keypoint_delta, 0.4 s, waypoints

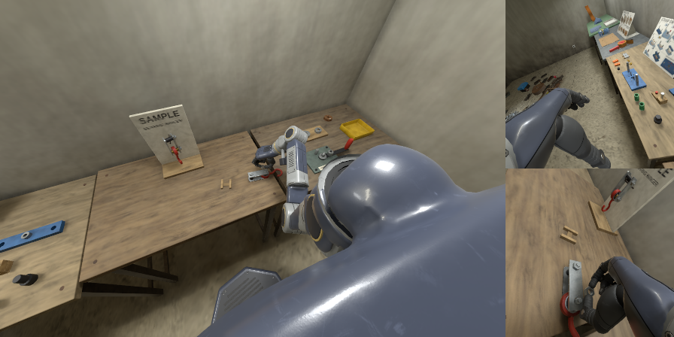R 49 645 497, -1 100 0, -97 -1 23, 5, tips 18 32 107, 18 60 108, 7 45 64, -10 42 58, -22 41 52. L -569 293 -110, -21 97 15, 82 9 57, 96, tips 15 12 123, 21 -106 124, 4 -106 125, -13 -107 122, -28 -104 102. Base. Head -36 53. Camera 1524, 0 80 61, 100 0 0

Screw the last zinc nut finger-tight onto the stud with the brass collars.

R511503503496500500506500498t500503499i501496498m500500500r500500500l501500500 L500500500 B500500500
